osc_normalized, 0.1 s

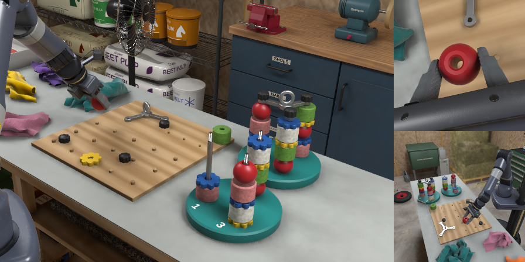R 467 445 99, 55 23 -80, 38 -92 0, 50. Base. Camera 49 -909 719, 43 78 -45, 88 -47 4

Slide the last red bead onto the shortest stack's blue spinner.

[0.027, -0.134, 0.059, 0.000, 0.000, 0.000, 0.28, 0.000, 0.000, 0.000]
